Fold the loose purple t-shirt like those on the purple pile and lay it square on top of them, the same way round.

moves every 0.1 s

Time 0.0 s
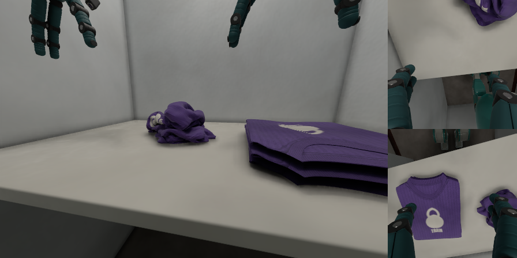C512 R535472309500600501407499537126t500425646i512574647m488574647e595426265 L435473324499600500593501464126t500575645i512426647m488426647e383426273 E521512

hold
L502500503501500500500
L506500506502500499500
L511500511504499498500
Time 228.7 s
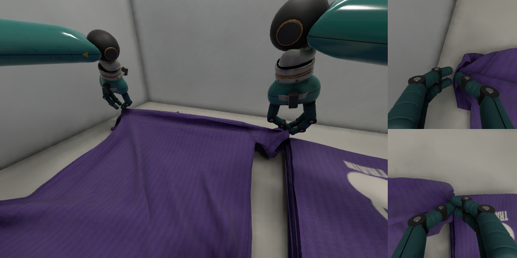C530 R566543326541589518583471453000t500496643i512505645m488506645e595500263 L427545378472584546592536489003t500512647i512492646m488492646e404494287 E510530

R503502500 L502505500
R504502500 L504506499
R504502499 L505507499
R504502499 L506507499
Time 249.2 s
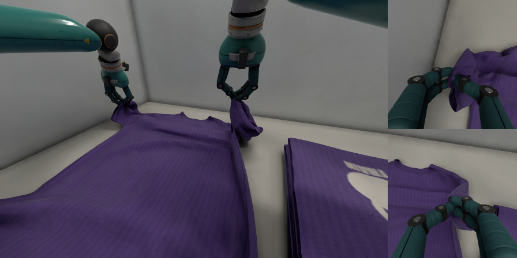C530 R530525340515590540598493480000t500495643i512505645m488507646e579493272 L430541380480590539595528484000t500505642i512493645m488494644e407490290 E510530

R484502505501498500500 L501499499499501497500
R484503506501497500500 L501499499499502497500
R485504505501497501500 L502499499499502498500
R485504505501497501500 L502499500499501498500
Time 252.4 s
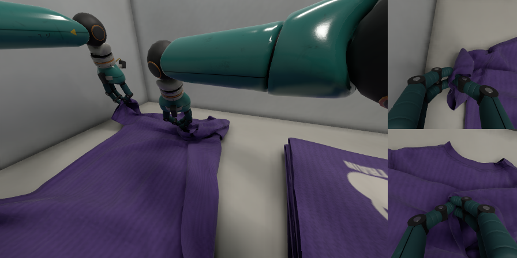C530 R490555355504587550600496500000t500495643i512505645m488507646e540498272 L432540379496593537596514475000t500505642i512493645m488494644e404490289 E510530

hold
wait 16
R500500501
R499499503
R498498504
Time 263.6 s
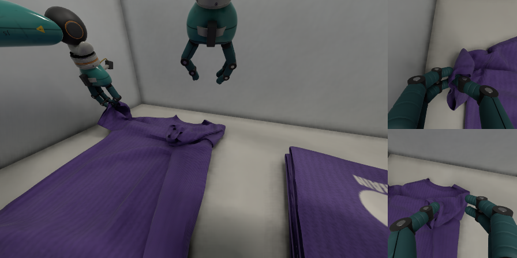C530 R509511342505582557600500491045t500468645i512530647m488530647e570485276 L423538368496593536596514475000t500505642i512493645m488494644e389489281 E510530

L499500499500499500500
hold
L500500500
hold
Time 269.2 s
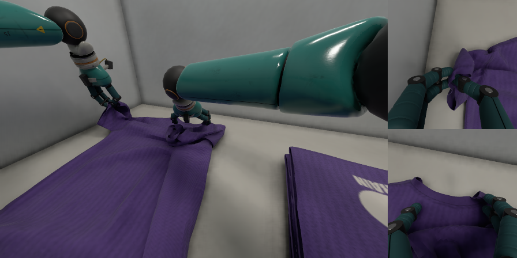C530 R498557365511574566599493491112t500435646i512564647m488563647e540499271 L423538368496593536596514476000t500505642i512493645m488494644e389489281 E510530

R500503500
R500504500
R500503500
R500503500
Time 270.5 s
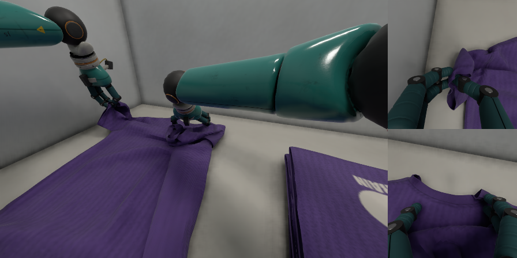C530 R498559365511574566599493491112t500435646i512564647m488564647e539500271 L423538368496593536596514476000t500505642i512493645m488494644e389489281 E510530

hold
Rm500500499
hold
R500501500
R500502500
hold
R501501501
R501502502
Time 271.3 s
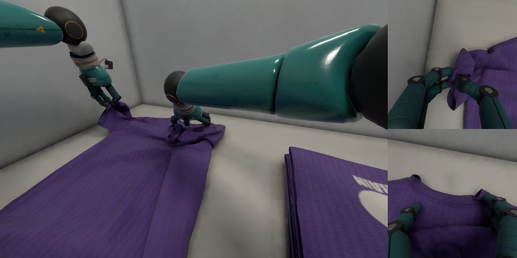C530 R498559366511574566599494491112t500435646i512564647m488564646e539500271 L423538368496593537596514476000t500505642i512493645m488494644e389489281 E510530

R502502504501500500500m500500501
R502502505
R503502506501500499500m500499501
R503502507502500499500
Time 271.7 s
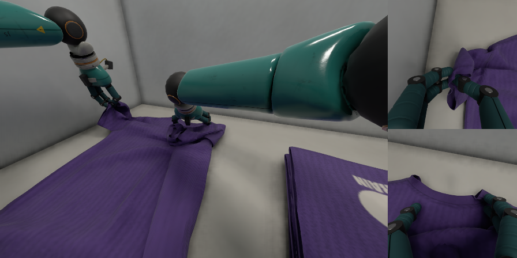C530 R499559368511573568599493491113t500434645i512564647m488565646e537499271 L423538368496593536596514476000t500505642i512493645m488494644e390489281 E510530

R503502507
R503502508502501500500m500498501
R504502508t500501500
R504501508502500500500
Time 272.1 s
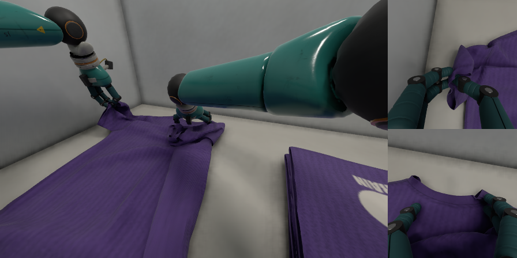C530 R500559371512571569599493490113t500434645i512564647m488565647e534498271 L423538368496593536596514476000t500505642i512493645m488494644e390489281 E510530

R504501509502500500500
R503501509502500500500
R503501508502500500500m500498500
R503501508
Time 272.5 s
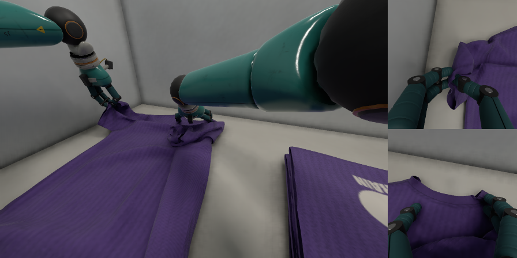C530 R501559374512569571599493490112t500435645i512564647m488564647e529496270 L423538368496593536596514476000t500505642i512493645m488494644e390489281 E510530

R503502506501500500500
R502501503501500501500t500501500
R501501502501500501500
hold
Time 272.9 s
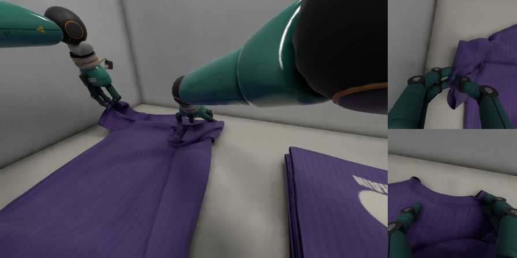C530 R502559375511568572599494490111t500435645i512564647m488564646e524494269 L423538368496593537596514476000t500505642i512493645m488494644e390489281 E510530

hold
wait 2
E500510
Rm500500501 E500535
E500566
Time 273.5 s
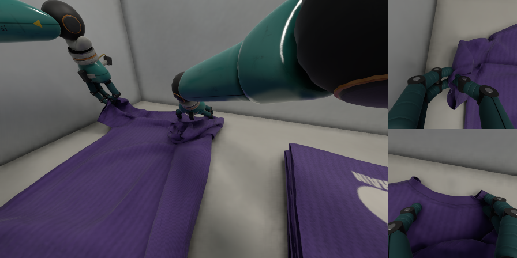C531 R502559375511568572599494490111t500435645i512564647m488564647e524493269 L423538368496593537596514476000t500505642i512493645m488494644e389489281 E510533

Rt500500501 E500588
E500591
E500573
hold
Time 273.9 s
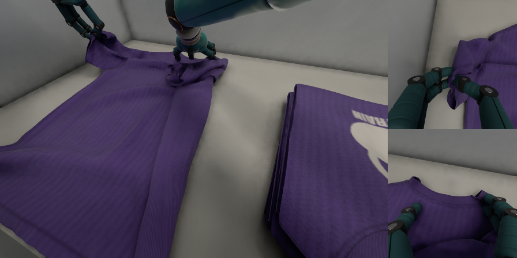C552 R503552378511568572599494491112t500435646i512564647m488564647e526487272 L425531371496593537596514477000t500505642i512493645m488494644e391482283 E510553

Rt500500499
hold
hold
Rm500500499
hold
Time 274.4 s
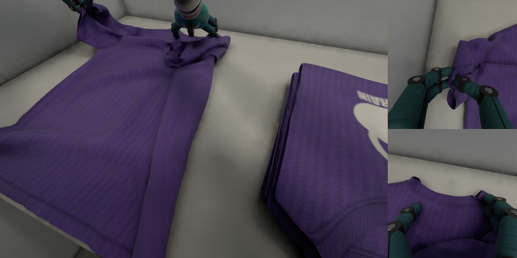C557 R501551381511568572599494491112t500435645i512564647m488564646e524486275 L423530373496593536596514477000t500505642i512493645m488494644e390481286 E510557

hold
E500493
E500471
Rt500500501m500500501 E500444
E500427
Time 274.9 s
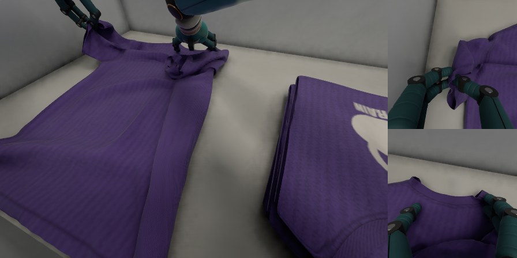C553 R503552380512568572599494489112t500435645i512564647m488564646e523487273 L424531374497593537596514475000t500505642i512493645m488494644e389483287 E510552

E500432
hold
hold
hold
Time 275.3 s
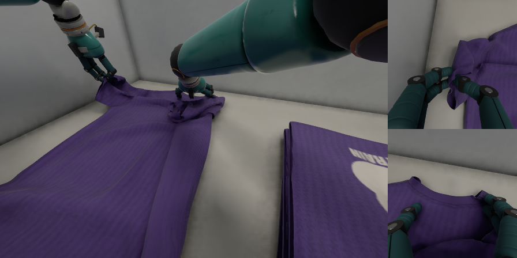C539 R503556376511568572599494490112t500435646i512564647m488564647e525491270 L425535369496593537596514476000t500505642i512493645m488494644e391486282 E510539

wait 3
Rt500500499
hold
B503500500
B506499500
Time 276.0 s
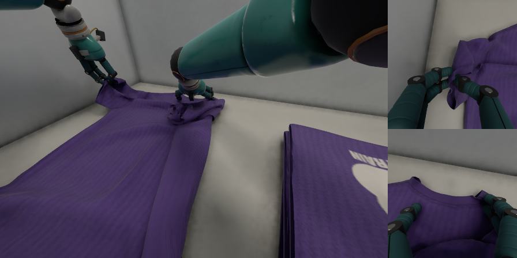C538 R504556376512568572599494490112t500435645i512564647m488564647e525491270 L425535369496593537596514476000t500505642i512493645m488494644e391486282 E510538

B510498500
Rm500499500 B511498500
B511498500
B509498500
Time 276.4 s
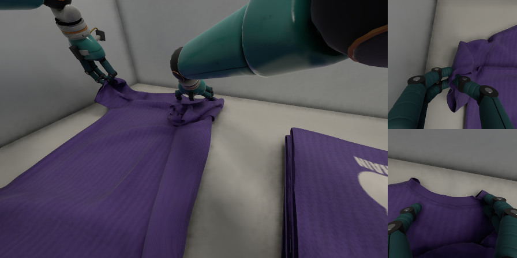C538 R503556375511568572599494490112t500435645i512564647m488564647e524491269 L424536368496593536596514476000t500505642i512493645m488494644e390487281 E510538

Rt500500501 B506499500
hold
hold
R500500500500500500500
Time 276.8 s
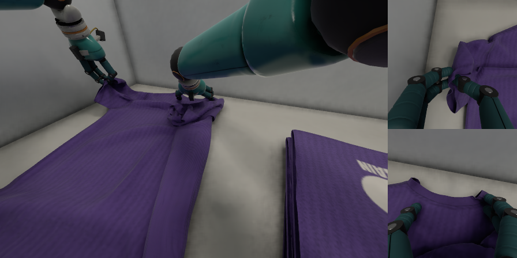C538 R500558378511568572599494491112t500435646i512564647m488564646e523493272 L421537370496593536596514477000t500505642i512493645m488494644e388488283 E510538

R500500500
hold
hold
hold
R499498500t500501500e513505504
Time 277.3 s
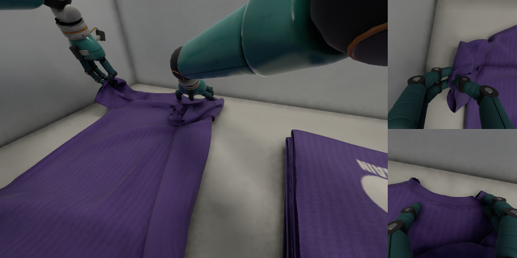C538 R500557378511568572599493491112t500435646i512564647m488564647e522492272 L422537371496593536596514477000t500505642i512493645m488494644e388488283 E510538

R499494498e526508507
R500490496t500508501i500494501m500494501e530508507
R499485495t500517502i500487502m500487502
R498484493t500529501i500477502m500477502
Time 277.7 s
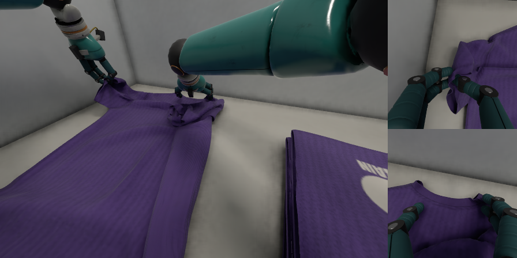C538 R500553377511568572599494491099t500442647i512559648m488559648e534495275 L422537371496593537596514477000t500505642i512493645m488494644e388488283 E510538

R498481493t500497499i500500499m500500499
R498482492498500500500t500493499i500502499m500502499
R498483491497500501500t500487498i500507498m500507498
R497483491496500501500t500496499i500499499m500499499
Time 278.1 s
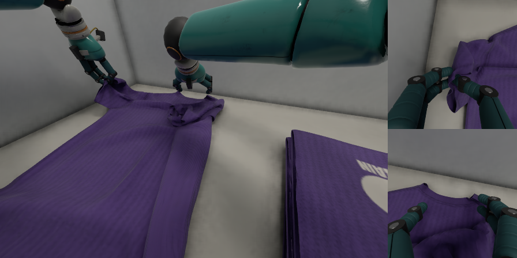C538 R498545374511570571599494491093t500444647i512554647m488554647e541495277 L422537371496593536596514477000t500505642i512493645m488494644e388488283 E510538

R498483490495500501500t500509500i500490500m500490500
R498483490495500502500t500506499i500499500m500499500
R498484489495500502500t500515499i500494500m500494500
R499484488495500501500t500499499i500500499m500500499
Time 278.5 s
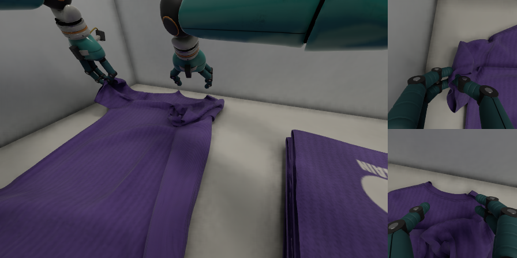C538 R498538369509575565600496491081t500452646i512549647m488549647e545493278 L422537371496593536596514477000t500505642i512493645m488494644e388488283 E510538

R499484487495499501500t500499500i500496500m500496500e510492504
R499484487495499502500t500499500i500497500m500497500
R499485486495500502500t500503500i500495500m500495500
R499486485495500501500t500504500m500495500
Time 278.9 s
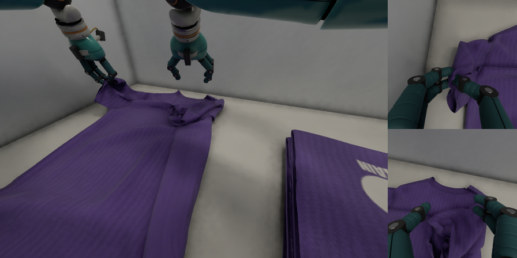C538 R497531363507580560600498492075t500453646i512545647m488545647e550491279 L422537371496593536596514477000t500505642i512493645m488494644e388488283 E510538

R499486484495500501500t500504500i500495500m500495500
R500486483495500501500i500495500m500495500
R500487483495500501500t500506500i500495500m500495500
R500489485495500501500t500504500i500495500m500495500
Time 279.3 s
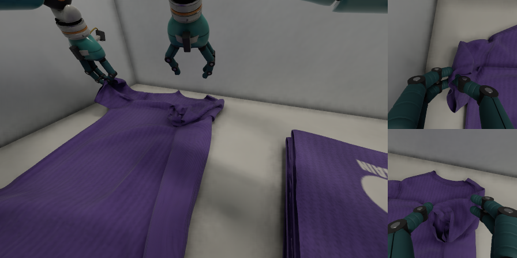C538 R497525355505584554600499492065t500457646i512540647m488539647e553489280 L422537371496593536596514477000t500505642i512493645m488494644e388488283 E510538

R500491486496500501500t500504500i500495500m500495500
R500493489497500501500t500505500
R500495492t500504499
Rt500513498i500490499m500490499
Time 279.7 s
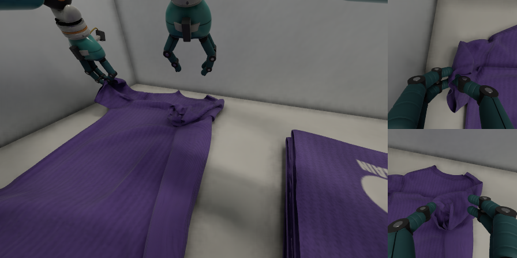C538 R497522350504586550600500493055t500463646i512535647m488535647e554489280 L422537371496593536596514477000t500505642i512493645m488494644e388488283 E510538

Rt500502500i500499500m500499500
Rm500501500
R499500500
hold
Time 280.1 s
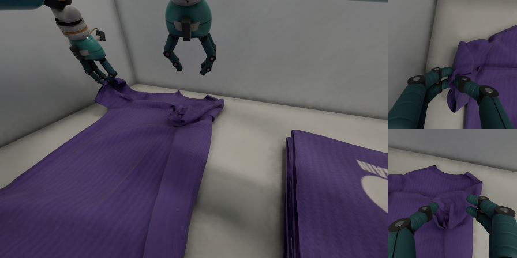C538 R497522350504586550600500492051t500465645i512533647m488533647e554489280 L422537371496593536596514477000t500505642i512493645m488494644e388488283 E510538

hold
R499503499499501500500
R498505499498501500500t500501500i500499500m500499500
R497509498498501499500
